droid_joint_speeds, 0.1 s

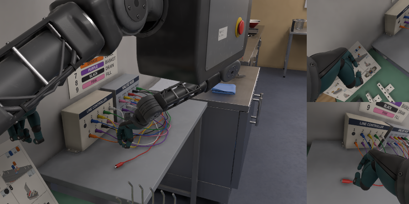R joints 3 39 -65 112 -19 -68 110, 331 -108 70, 8 28 -96, 89 -45 -6, 3, tips 18 34 106, 19 60 108, 6 43 74, -10 40 65. L joints -8 69 -23 142 33 -75 58, 334 258 266, -21 0 -98, -98 1 21, 8, tips 17 -30 107, 18 -64 108, 6 -44 74, -10 -40 66. Torso joints 630. Base. Camera -306 647 672, 50 -77 -39, -84 -55 0

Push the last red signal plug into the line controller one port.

[0.07, 0.14, -0.17, -0.26, -0.15, 0.76, -0.21, 0.96, 0.000, 0.000, 0.000, 0.000, 0.000, 0.000, 0.000, 0.000, 0.000, 0.000, 0.000, 0.000, 0.00, -0.01, -0.01, 0.00, -0.01, -0.01, 0.00, 0.91, 0.000, 0.000, 0.000, 0.000, 0.000, 0.000, 0.000, 0.000, 0.000, 0.000, 0.000, 0.000, 0.000, 0.000, 0.000, 0.00]
